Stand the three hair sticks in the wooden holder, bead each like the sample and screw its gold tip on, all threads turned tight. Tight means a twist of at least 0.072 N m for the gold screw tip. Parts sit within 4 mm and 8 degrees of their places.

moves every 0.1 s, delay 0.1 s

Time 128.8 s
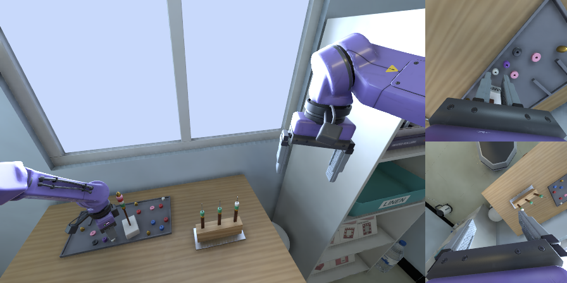C531 R552564323500600500403500524094e597529255 L405663348500600500432500573025e401545293

L500516498
L500518498
L501516499
L501512500
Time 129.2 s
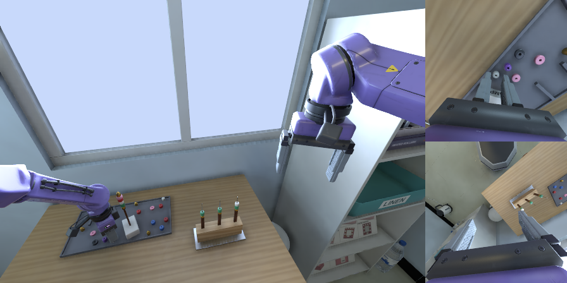C531 R552564323500600500403500524094e597529255 L405668348501600500431500573025e401548295

hold
hold
L500501500
hold
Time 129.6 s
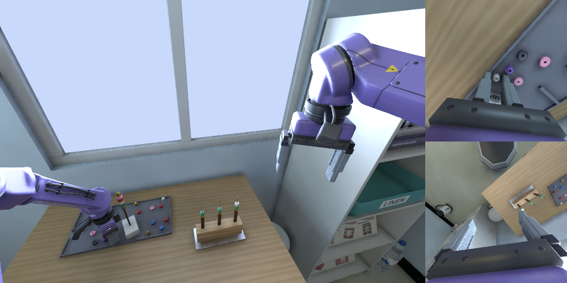C531 R552564323500600500403500524094e597529255 L405670348501600500431500573025e401549296

L500500500500499500475
hold
hold
hold
L500496500
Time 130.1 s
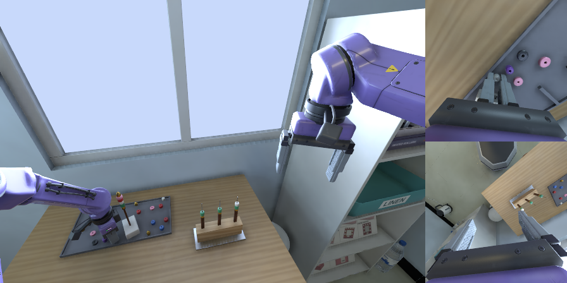C531 R552564323500600500403500524094e597529255 L405670348501600500431500572014e401549296

L500490500
L502477497
L505463492
L513450486
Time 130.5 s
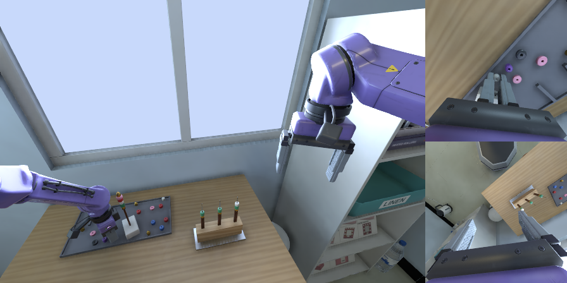C531 R552564323500600500403500524094e597529255 L405665347501600500431500572014e402545293

L523443480
L533440478499501500500
L542441481
L549444487e523464474
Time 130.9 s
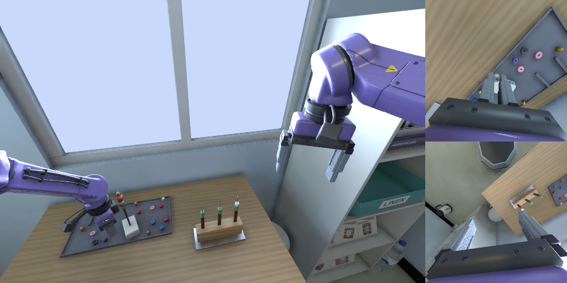C531 R552564323500600500403500524094e597529255 L414646341500600501431500572014e406531284

L555448494499500500500e525470480
L559451501e527476486
L562454507e529481493
L564457511
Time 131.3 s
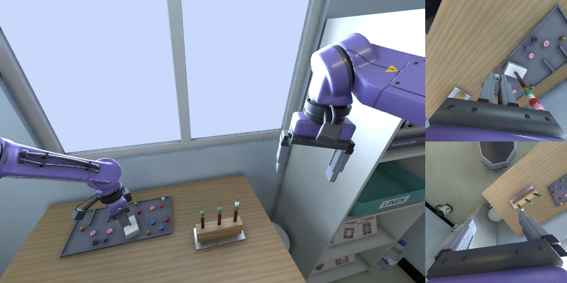C531 R552564323500600500403500524094e597529255 L431630341500600500431500572014e415522278

L567461513
L569466514
L571471514
L572475514
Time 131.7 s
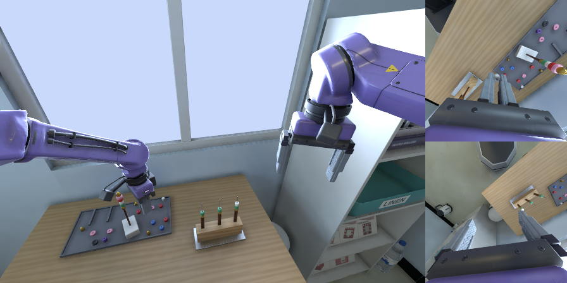C531 R552564323500600500403500524094e597529255 L452619345500600500431500572014e426518280

L574479513
L575484513
L575488513
L576492513
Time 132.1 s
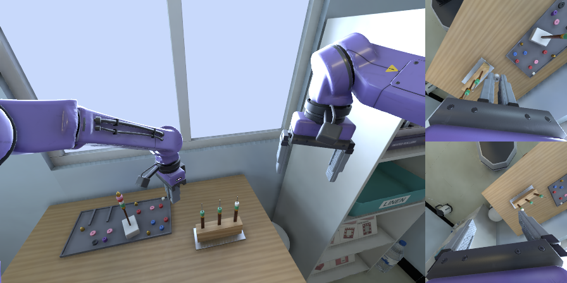C531 R552564323500600500403500524094e597529255 L475613350500600500431500572014e440519285

L576495513
L574497513
L571500512
L558504509
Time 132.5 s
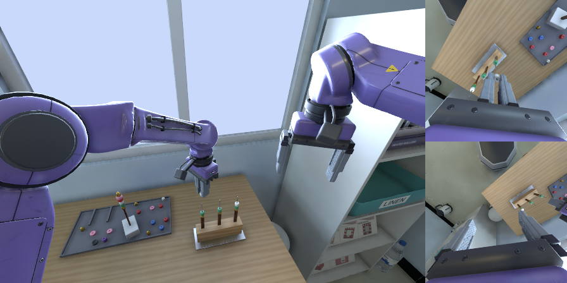C531 R552564323500600500403500524094e597529255 L498611354500600500431500572014e455524290

L540509506
L522511504
hold
hold
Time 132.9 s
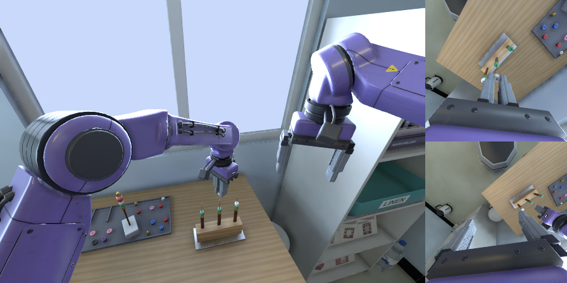C531 R552564323500600500403500524094e597529255 L509614356500600500431500572014e462529293

hold
hold
hold
L498505499
L497510498
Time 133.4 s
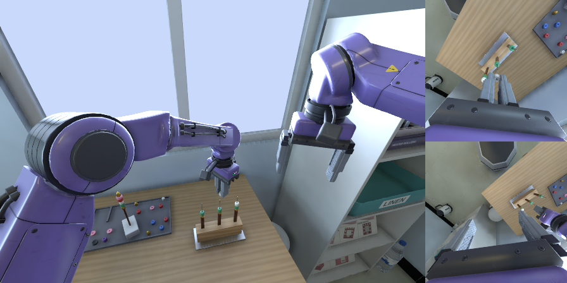C531 R552564323500600500403500524094e597529255 L509615356500600500431500572014e462529293

L496515498
L497516499
L498515499
L499514499
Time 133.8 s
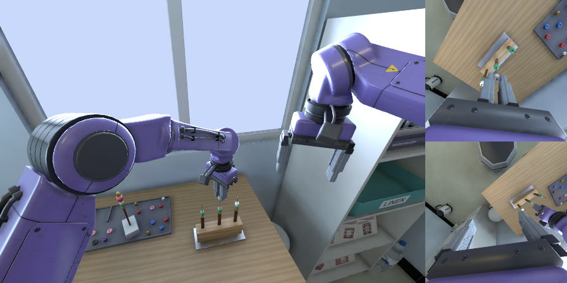C531 R552564323500600500403500524094e597529255 L508620355500600500431500572014e462530294

L500519499
L501524500
L501526500
L500523500
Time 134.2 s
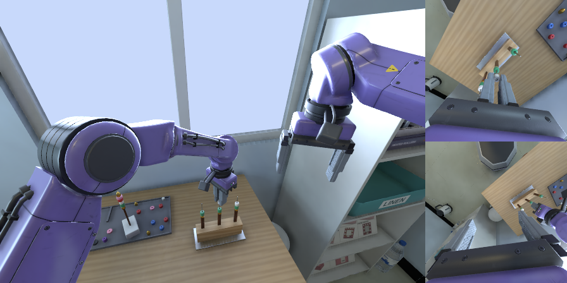C531 R552564323500600500403500524094e597529255 L508626355500600500431500572014e464532296

L500517500
L500511499
hold
hold
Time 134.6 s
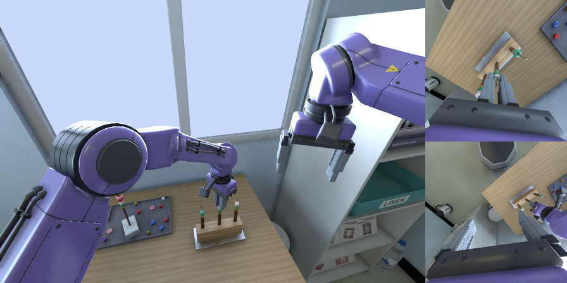C531 R552564323500600500403500524094e597529255 L508631355500600500431500572014e464534297

hold
hold
L500500500499500500511
hold
hold
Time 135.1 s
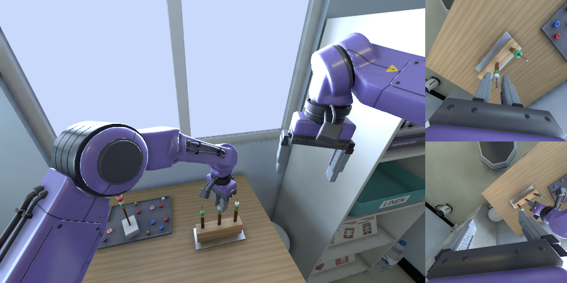C531 R552564323500600500403500524094e597529255 L508631355500600499431500572025e464534297

L500500500500500500500
L500499501
L502495503
L506489507
L514480514501498500500
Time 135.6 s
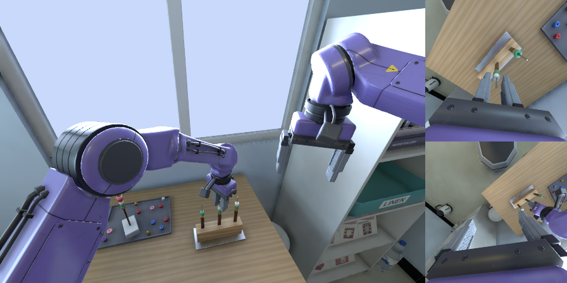C531 R552564323500600500403500524094e597529255 L508630355500600499431500572025e465534297

L516474521502495499500
L500479525504489499500
L476490525506483498500
L453504526508478498500
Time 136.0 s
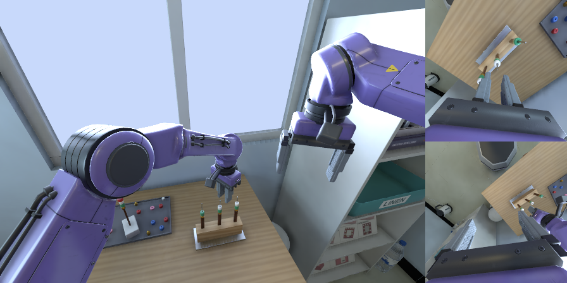C531 R552564323500600500403500524094e596529255 L511624362501600502426499568025e465535298

L439513527509476497500
L434520528509476497500
L433524529509477497500
L433526529509477498500
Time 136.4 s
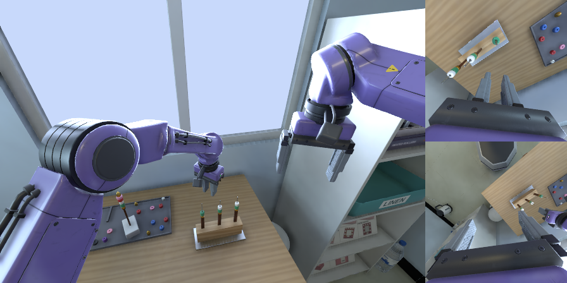C531 R552564323500600500403500524094e597529255 L493628370502599511412496547025e459533298

L433526529509477498500
L433527528509478498500
L433528528509478498500
L434529529509478498500
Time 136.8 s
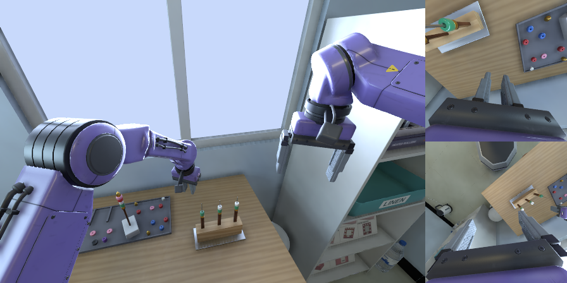C531 R552564323500600500403500524094e597529255 L472636379501598521403496523025e453535302

L435531530509477498500
L438534532509476498500
L442538533509477498500
L453542533508478498500
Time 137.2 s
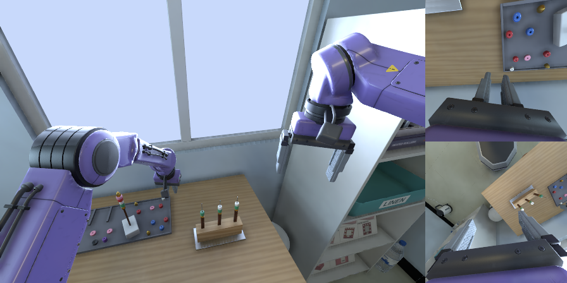C531 R552564323500600500403500524094e597529255 L450647390496595531400498494025e448543308

L466544531507481498500
L481539523505487499500
L492531514
L499518507502497500500
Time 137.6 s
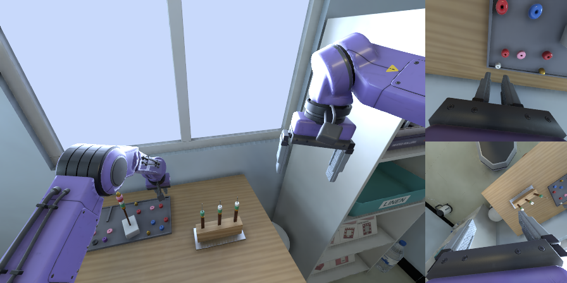C531 R552564323500600500403500524094e597529255 L441659398492593535402500478025e447556313

L501509502
hold
hold
hold
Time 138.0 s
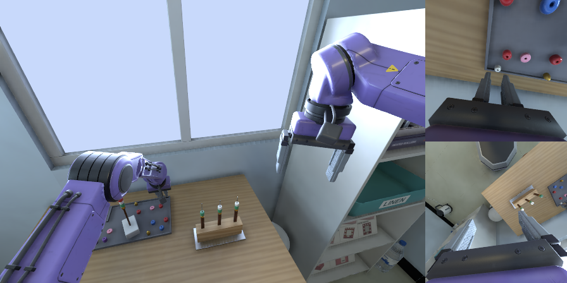C531 R552564323500600500403500524094e597529255 L441662399491593536403500477025e448558314

L499505500
L499510501
L499516501
L499519501
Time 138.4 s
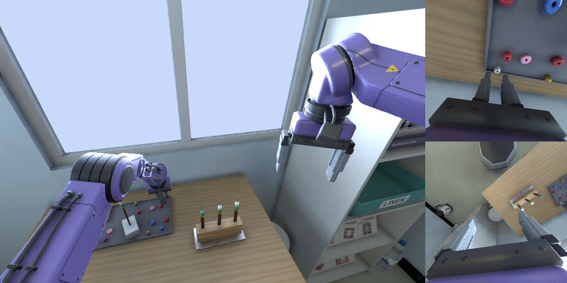C531 R552564323500600500403500524094e597529255 L440665399492593536403500477025e447560315

L499518500
L500513500
hold
L500503500
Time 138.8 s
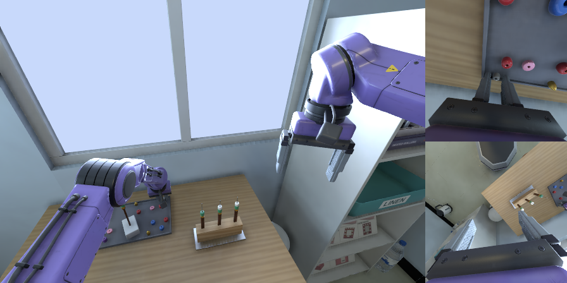C531 R552564323500600500403500524094e597529255 L440670399492593536403500477025e448564316

hold
hold
hold
L500500500501500500475
hold
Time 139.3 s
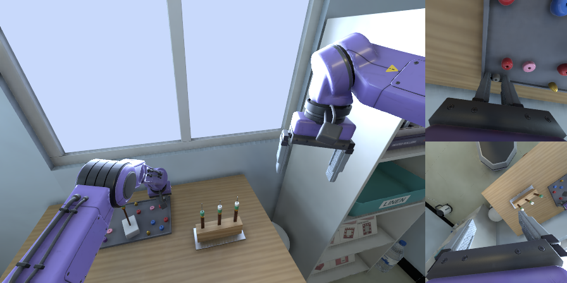C531 R552564323500600500403500524094e597529255 L440670399492593536403500477023e447564316

hold
hold
L500497500
L500491500
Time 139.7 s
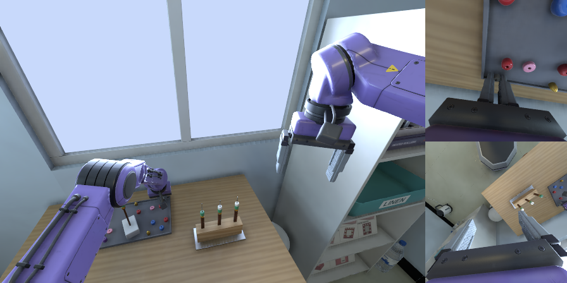C531 R552564323500600500403500524094e597529255 L440670399492593537403500477014e448564316

L503480497500501500500
L508467492499503501500
L518458484499507501500
L529454474499511500500
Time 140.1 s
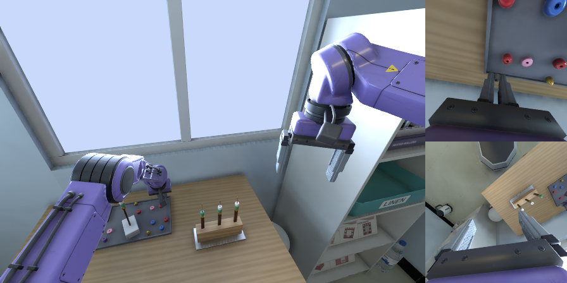C531 R552564323500600500403500524094e597529255 L442662397492593537402500479014e449556313

L538455466500515500500
L543456461500517500500
L545457459500517500500
L546458459499517500500
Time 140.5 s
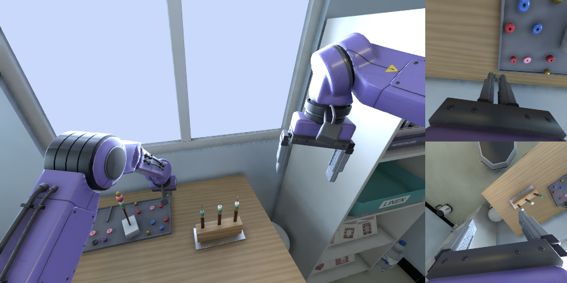C531 R552564323500600500403500524094e597529255 L454648386498592538400500496014e451539305

L546458459499518500500e500458465
L546458459499518500500
L546458458499518500500
L546457458499518500500
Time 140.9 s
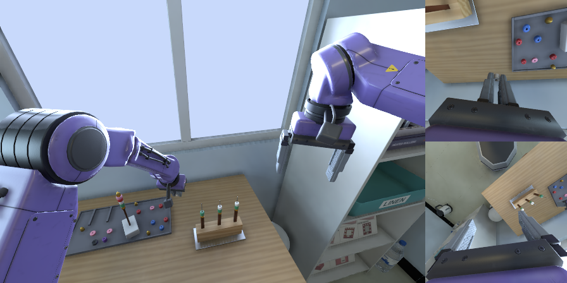C531 R552564323500600500403500524094e597529255 L469634374505593538401499514014e452526293

L546457458499518500500
L546457458499518500500
L545459459499517499500
L542462461500516499500
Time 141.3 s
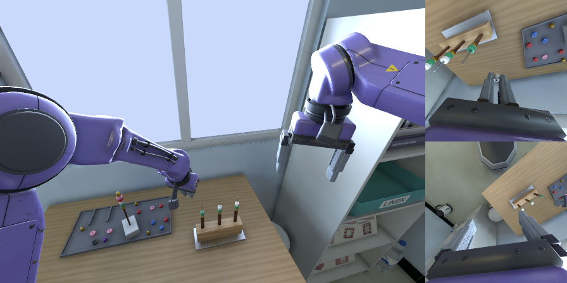C531 R552564323500600500403500524094e597529255 L483621361512593536406499533014e451517281

L535472468500513499500
L525486477500510500500
L515497486499506500500
hold
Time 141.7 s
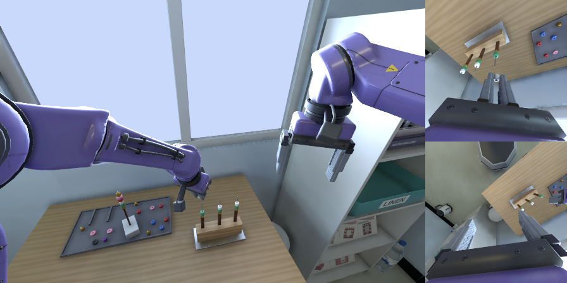C531 R552564323500600500403500524094e597529255 L492614352516593534410499544014e450514275

L503502498
hold
hold
hold
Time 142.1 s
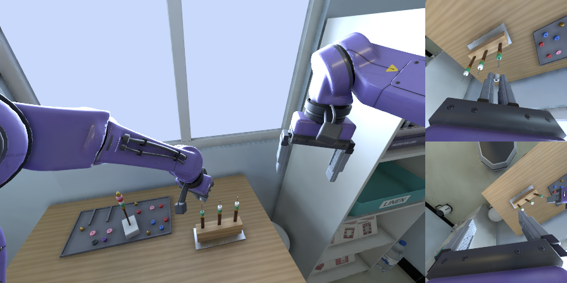C531 R552564323500600500403500524094e597529255 L493615352517593533411500545014e450514275

L499505500
L498510500
L498514500
L498515500
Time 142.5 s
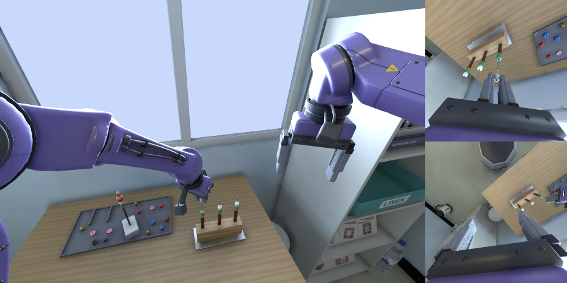C531 R552564323500600500403500524094e597529255 L492618352517593533411500545014e451514276

L499514500
L499514500
L500519500
L500524501
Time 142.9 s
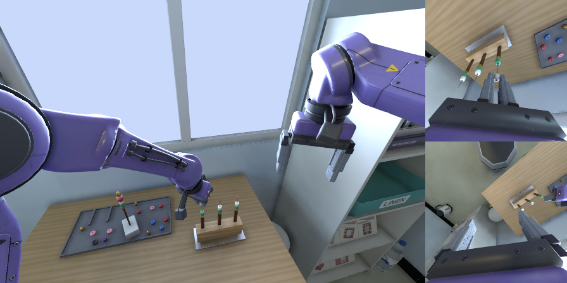C531 R552564323500600500403500524094e597529255 L492623352517593533411500545014e452516279

L501526501
L501523501
L501516500
L500510500
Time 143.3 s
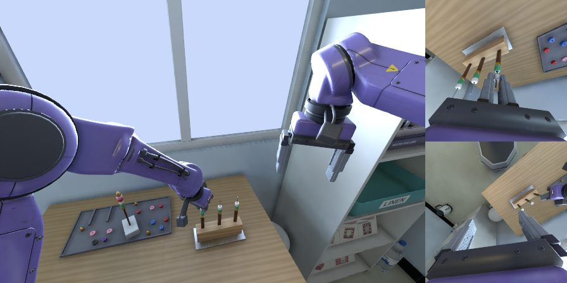C531 R552564323500600500403500524094e597529255 L492630352517593533411500545014e455519282

hold
hold
L500501500
hold
hold
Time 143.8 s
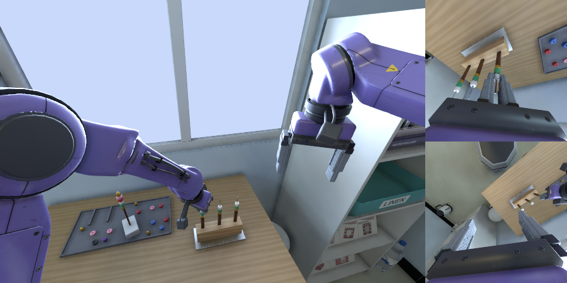C531 R552564323500600500403500524094e597529255 L492631352517593533411500545014e455519283

hold
L500500499500500500510
hold
hold
hold
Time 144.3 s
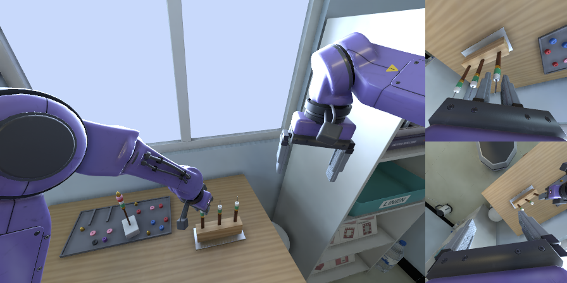C531 R552564323500600500403500524094e597529255 L492631352517593533411500545024e455519283

L500496500
L500490500
L500477500
L499462499
L490461498497500501503
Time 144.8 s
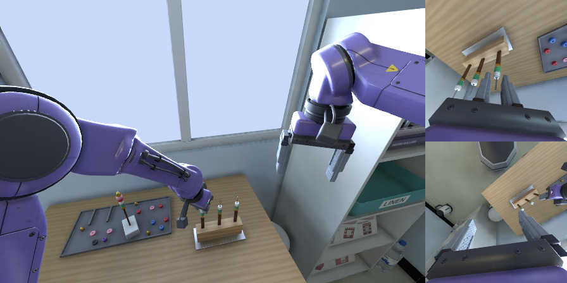C531 R552564323500600500403500524094e597529255 L492627352517593533411500545024e453517280

L474474497493500504500
L457498500489500506500
L446520506488500506500
L442536511488500506500
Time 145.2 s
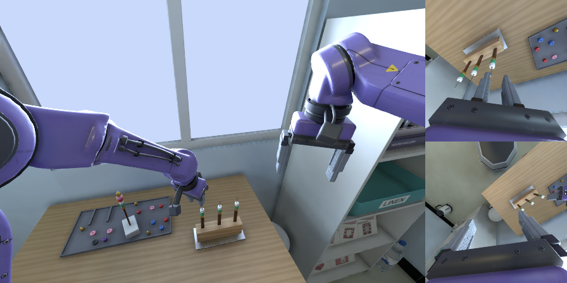C531 R552564323500600500403500524094e597529255 L484620352513595527411500545027e446516280

L441543515488500506500
L443547517489500506500
L446549519489500506500
L451552521490500506500
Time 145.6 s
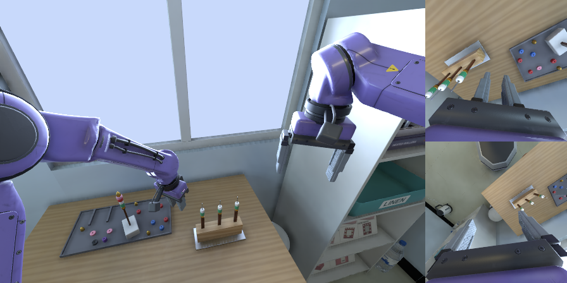C531 R552564323500600500403500524094e597529255 L466633356508599514411501545027e439524292

L457555525491500505500
L466557528492499505500
L477556529494500504500
L487549525496500503500
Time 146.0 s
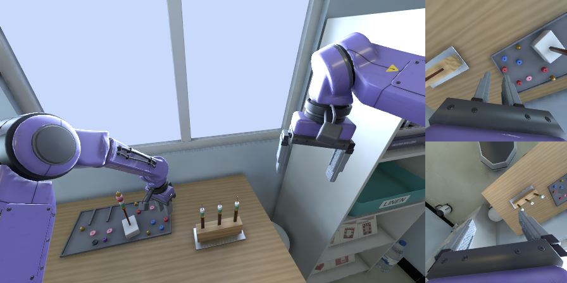C531 R552564323500600500403500524094e597529255 L453650364502600503411501545027e437539305

L495538517498500502500
L499525509
hold
hold
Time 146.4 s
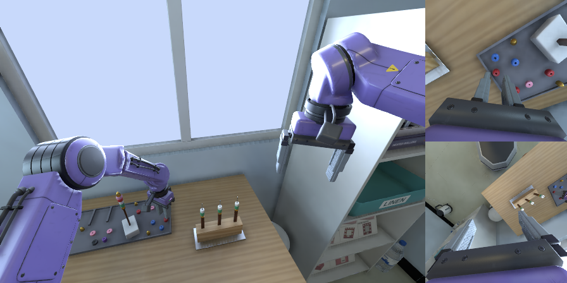C531 R552564323500600500403500524094e597529255 L451662369500600500411500545027e438549310

hold
hold
L500504500
L500509499
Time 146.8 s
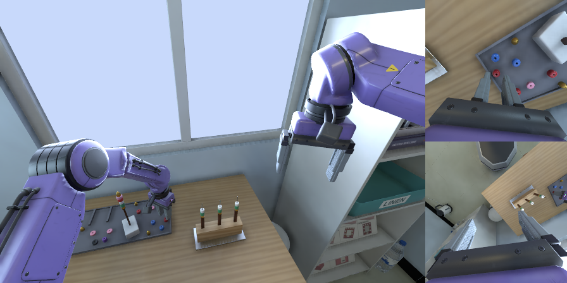C531 R552564323500600500403500524094e597529255 L451663369500600500411500545027e439549311

L500515499
L500518499
L500516500
L500511500
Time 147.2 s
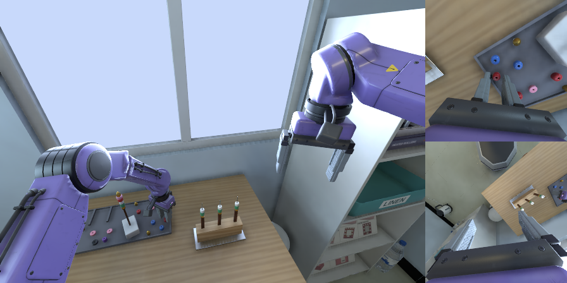C531 R552564323500600500403500524094e597529255 L451668369500600500411500545027e439552312

L500507500
hold
hold
hold
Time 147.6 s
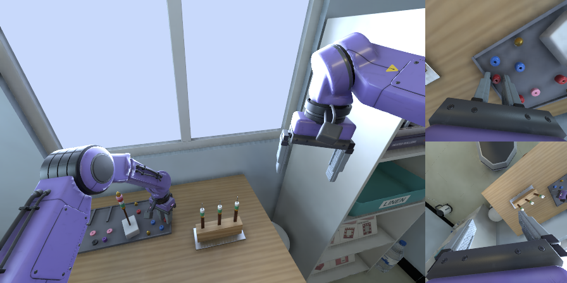C531 R552564323500600500403500524094e597529255 L451670369500600500411500545027e439554313

L500500500500500500473
hold
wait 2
L500499500
L500494500
